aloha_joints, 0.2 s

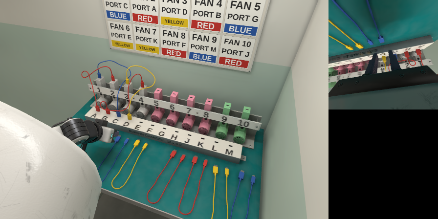R joints -106 75 104 141 142 59 -48, 643 168 73, 70 5 -71, -6 100 0, 30. Torso joints 648. Base. Camera 186 -260 691, 69 31 -65, 40 -92 -1
[-1.855, 1.316, 1.823, 2.457, 2.474, 1.037, -0.831, 0.27, 0.648, 0.000, 0.000, 0.000]

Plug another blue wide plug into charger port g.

[-1.852, 1.285, 1.850, 2.447, 2.530, 1.051, -0.853, 0.27, 0.648, 0.000, 0.000, 0.000]
